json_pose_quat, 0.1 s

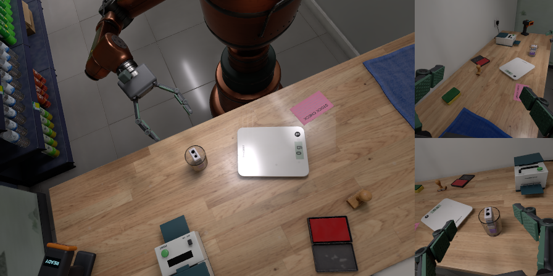R 300 -576 170, 90 2 -44, 1 -100 -2, 110. L 621 110 367, 25 -89 -38, -94 -12 -33, 138. Camera 665 -631 842, -36 14 -92, 63 77 -13
{"right": {"position": [0.300, -0.576, 0.170], "rotation": [0.009, -0.849, 0.000, -0.528], "gripper": 0.110}, "left": {"position": [0.621, 0.110, 0.367], "rotation": [0.251, 0.562, -0.613, 0.495], "gripper": 0.138}}

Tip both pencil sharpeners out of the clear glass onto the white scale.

{"right": {"position": [0.321, -0.568, 0.127], "rotation": [-0.024, -0.872, 0.046, -0.486]}}
